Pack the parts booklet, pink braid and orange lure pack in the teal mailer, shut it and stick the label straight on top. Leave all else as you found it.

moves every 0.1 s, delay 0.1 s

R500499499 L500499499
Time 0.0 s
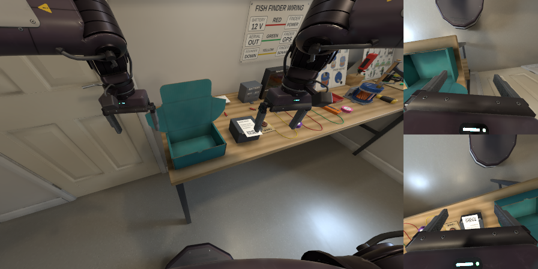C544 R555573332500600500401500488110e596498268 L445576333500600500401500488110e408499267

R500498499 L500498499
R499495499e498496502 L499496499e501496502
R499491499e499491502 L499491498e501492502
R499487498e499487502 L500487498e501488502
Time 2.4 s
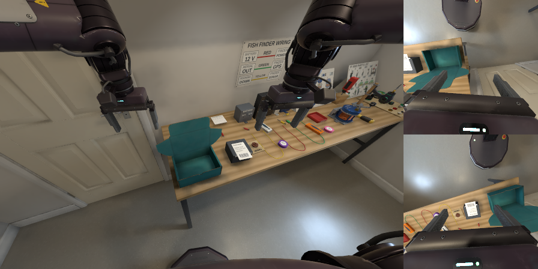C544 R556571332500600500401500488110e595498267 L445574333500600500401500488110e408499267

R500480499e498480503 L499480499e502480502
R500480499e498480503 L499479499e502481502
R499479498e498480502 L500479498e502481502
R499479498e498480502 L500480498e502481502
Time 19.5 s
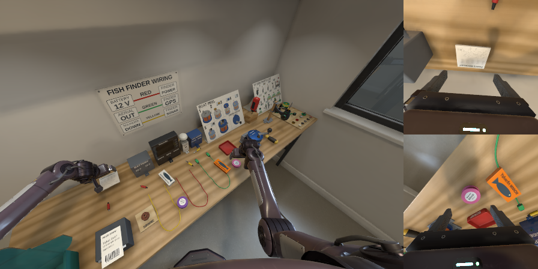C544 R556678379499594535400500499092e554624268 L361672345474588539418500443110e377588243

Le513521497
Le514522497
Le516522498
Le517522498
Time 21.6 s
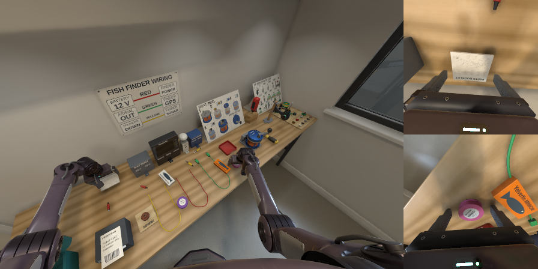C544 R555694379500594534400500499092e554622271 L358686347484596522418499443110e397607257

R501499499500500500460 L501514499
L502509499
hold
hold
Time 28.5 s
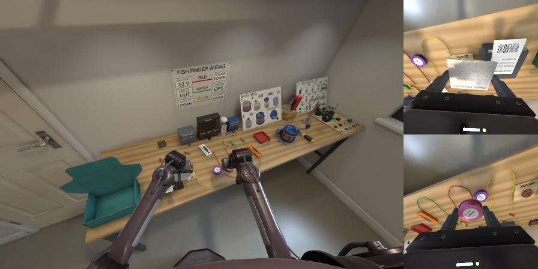C544 R534662353496593537401500488056e554629245 L469664345496595531401500488099e434626246

B491539520
B488547525
B486553528
B485557530
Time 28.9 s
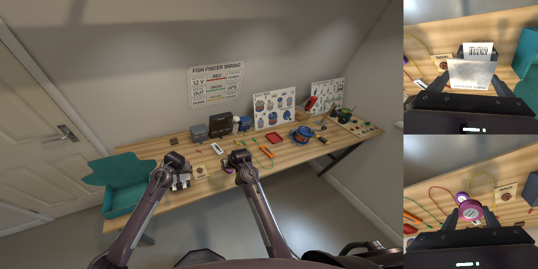C544 R533662351496593537401500488056e554628244 L468663344496595531401500487099e434626244

B485559532
B485559532
B485558531
B486555529
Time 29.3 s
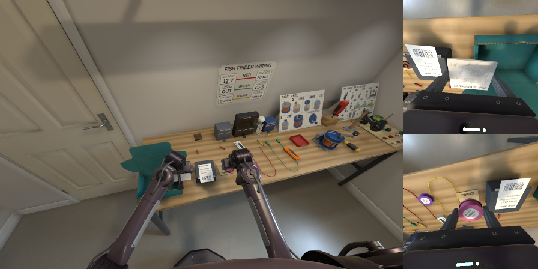C544 R534662352496593537401500488056e555628244 L469664344496595531401500488099e435626245

L500499498 B487549526
B490541522
B492532517
B495522512
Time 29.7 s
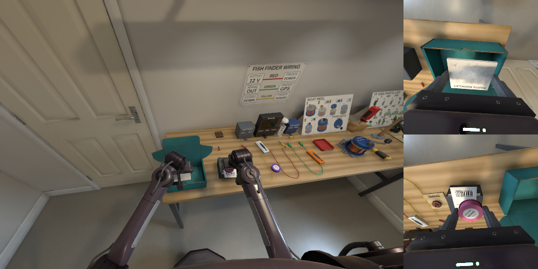C544 R535662352496593537401501488056e557629245 L470664344497595531401501488099e437626246

B497512506
hold
hold
hold
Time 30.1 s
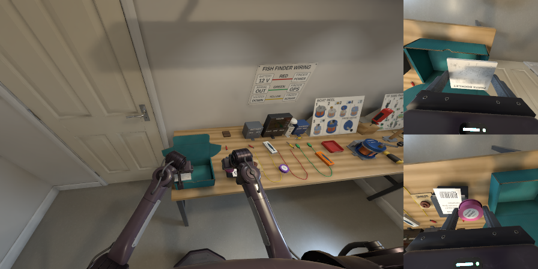C544 R535662352496593537401501488056e556629245 L470664344496595531401500488099e436626246

hold
hold
hold
hold
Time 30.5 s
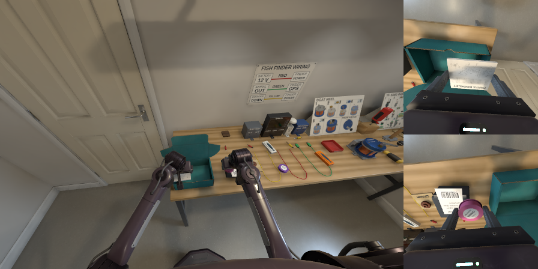C544 R534662352496593537401500488056e554629244 L469663344496595531401500488099e435626245

hold
hold
L507500511499500500500
L514503523498500500500
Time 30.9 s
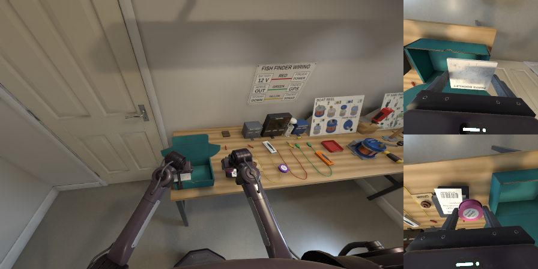C544 R534662352496593537401500488056e555629244 L469664344496595531401500488099e435626245

L517511528498500500500
L516521526498501499500
L510530516
L504536505
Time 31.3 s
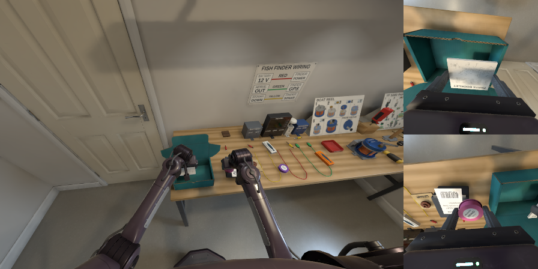C544 R534662352496593537401500488056e555628244 L476669355496596527401500488099e441622258

L500538499501500500500
L499536498
L499528498
L500520498
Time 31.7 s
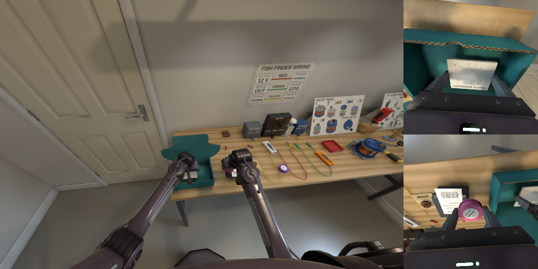C544 R534662352496593537401500488056e555629244 L477686357496596527401500488099e442621260

L500515499
L500512499500500500511
L499507498
hold
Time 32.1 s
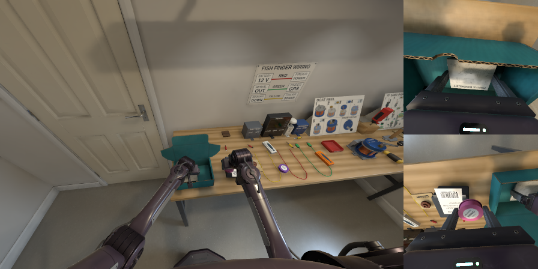C544 R534662352496593537401500488056e555629244 L477694357497596527401500488099e443621261

L499499499
hold
hold
hold
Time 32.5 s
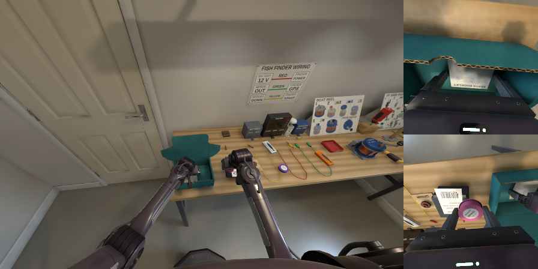C544 R534662352496593537401500488056e555629244 L477694357497596527401500488110e443621261

hold
hold
hold
L500498498
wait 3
L499485499502501500500
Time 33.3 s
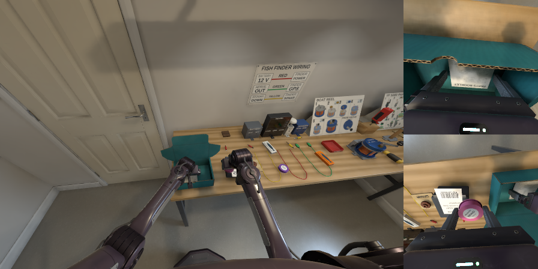C544 R534662352496593537401500488056e555629244 L477694357497596527401500488110e443621261

L499469499504503501500
L499458498505504502500
L498452498505505503460
L493452496504508504460
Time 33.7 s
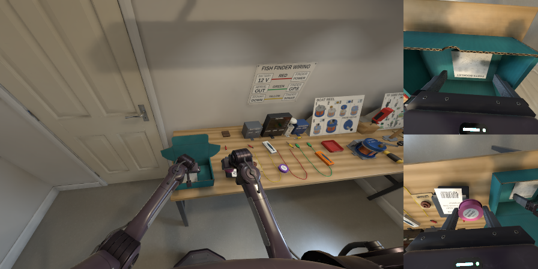C544 R534662352496593537401500488056e555629244 L477682357496595532400499492110e439622258

L486457494503510506460
L478469491502512509500
R497499499 L472480487500514510460
R486500500 L469486486499514510460
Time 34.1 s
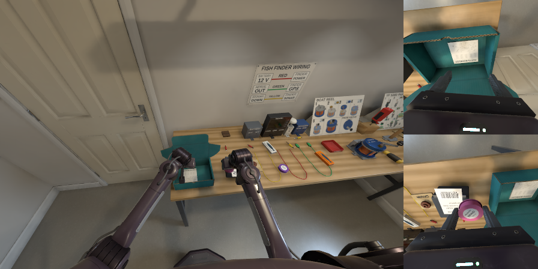C544 R534662352496593537401500488056e555629244 L471664355493592538401489507082e432623254

R474501500 L469487486499514510460
R462502501 L470489486498514511500
R452502503499500500500 L470489487498514511500
R449503503 L469488487499514510500
